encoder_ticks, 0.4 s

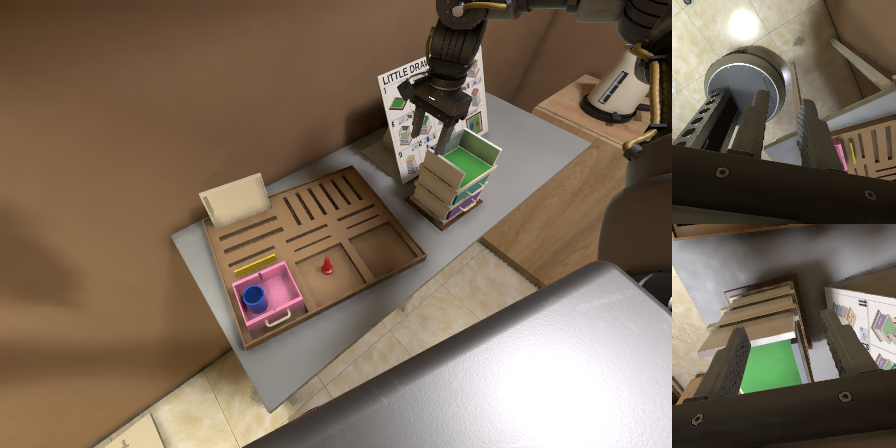R joints 118 49 -126 90 -76 18 26, 537 -451 220, 0 1 -100, 98 18 0, 62. L joints 151 52 -134 125 -77 32 -147, 399 384 347, 0 0 -100, 87 -50 0, 26. Torso joints 822. Base. Camera 118 -32 640, 55 -26 -79, -42 -91 0
3393,2607,610,3066,1187,2257,2349,62,3765,2637,525,3471,1166,2415,375,26,822,0,0,2048

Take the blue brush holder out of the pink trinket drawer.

3371,2547,688,3246,1198,2220,2611,62,3764,2638,525,3471,1167,2414,374,26,823,0,0,2048
